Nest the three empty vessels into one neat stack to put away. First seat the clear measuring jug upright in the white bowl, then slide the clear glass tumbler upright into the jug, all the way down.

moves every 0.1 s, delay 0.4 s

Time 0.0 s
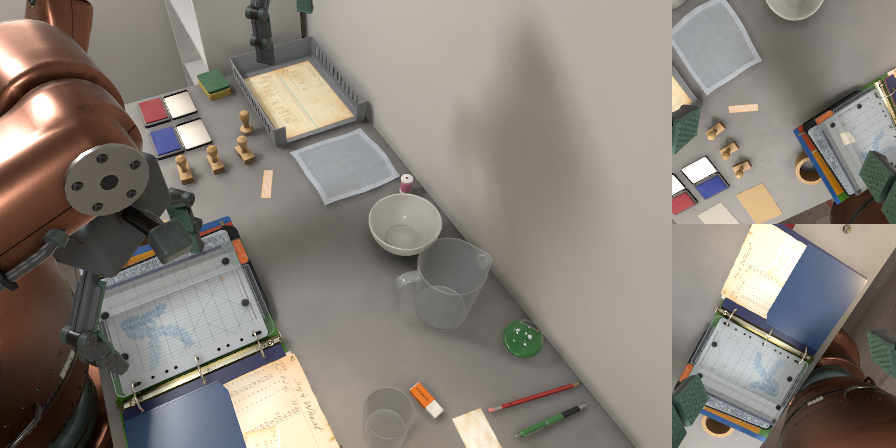C551 R452618320500600500467500406138e394574258 L481604427500600500467500406138e404580441

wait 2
L500500503500499500500
L500502508499498499500
L500504514499496498500
R499499500 L501508521498494498500
R499499500 L502511527498493498500
L503515531497492498500
L505519534497491497500
L507524535497490497500
L509530535497489497500
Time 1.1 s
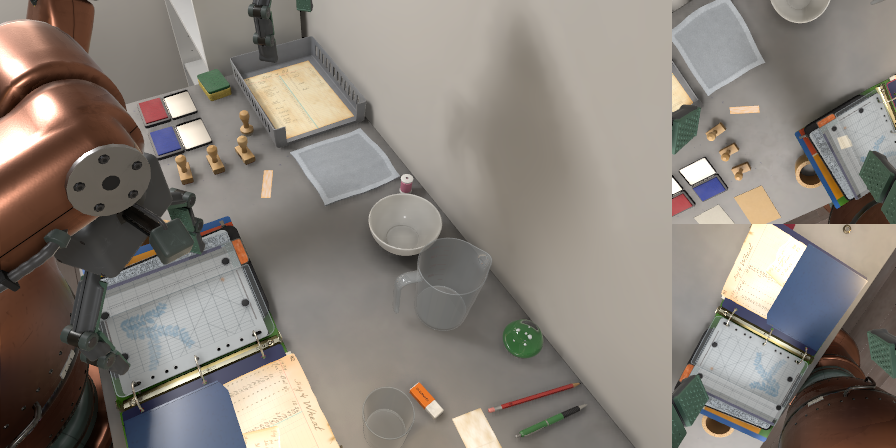C551 R452618320500600500467500406138e394575258 L481605429501600499470500405138e403582444

L512536533496489498500
L515541529496490498500e504534530
L519546523496491498500e509538529
L523549515496492498500e514541527
L528552505496494499500e519542523
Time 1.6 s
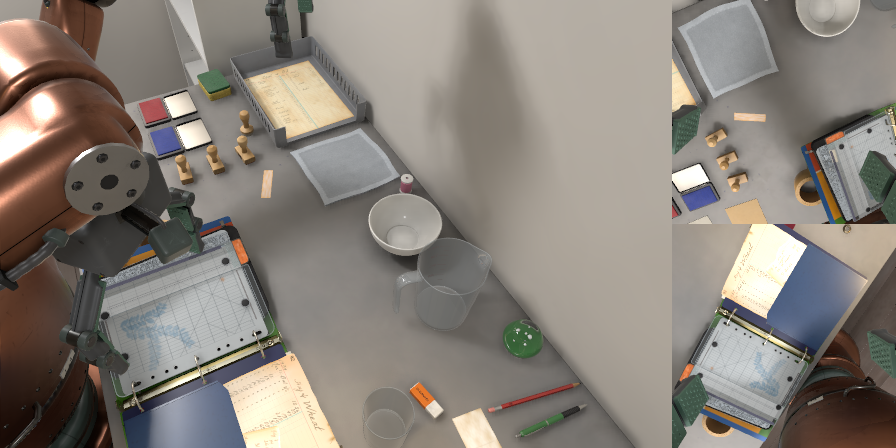C551 R452618320500600500467500406138e394575258 L483612443505600495482496402138e401590455

L532552494497496499500e525542518
L535552482498497499500e529542513
L537549471499499498500e533540507
L539545460500501497500e536537500
L539539450500503496500e538533495
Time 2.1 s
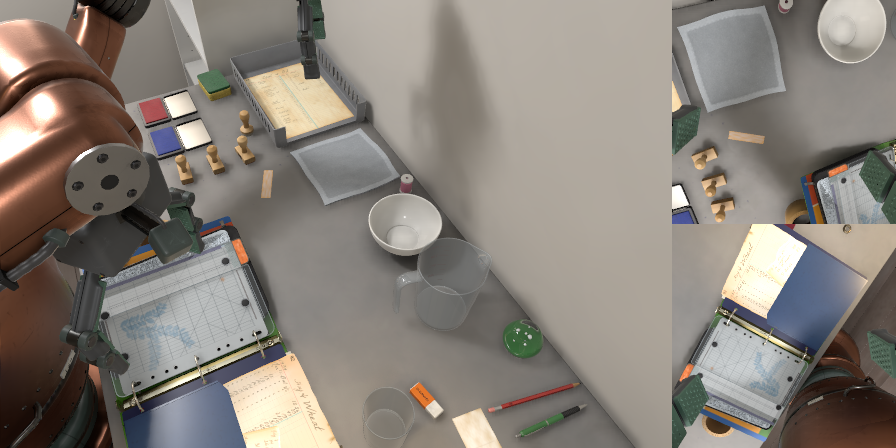C551 R452618320500600500467500406138e394575258 L491633453509599489496489401138e405606467

L538532441501504495500e539528490
L536525435501505494500e540522485
L533519430502506493500e539516481
L529512428502507493500e537512478
L525507427503508492500e535508476
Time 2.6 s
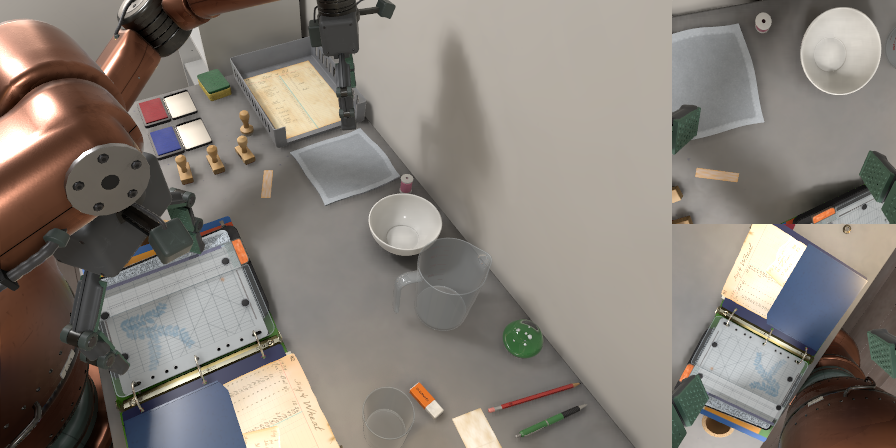C551 R452618320500600500467500406138e394575258 L507653442512598487497488401138e419622470

L520502429503508491500e532502475
L516498432503508491500e528499475
L512495437502507492500e524496476
L509494443502507492500e521497478
L506493451502506493500e518497480
